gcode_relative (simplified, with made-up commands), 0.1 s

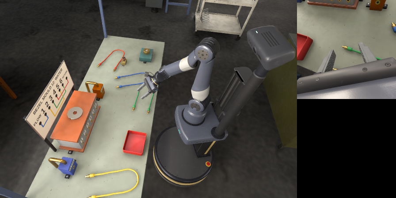R 408 -159 994, 71 12 -69, 22 -97 5, 62. Base. Camera 523 639 1975, -13 -60 -79, -99 16 4

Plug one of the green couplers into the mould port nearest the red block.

G91 G1 X2.0 Y-0.4 Z-3.0 A0.6 B-0.2 C4.2 S57.5
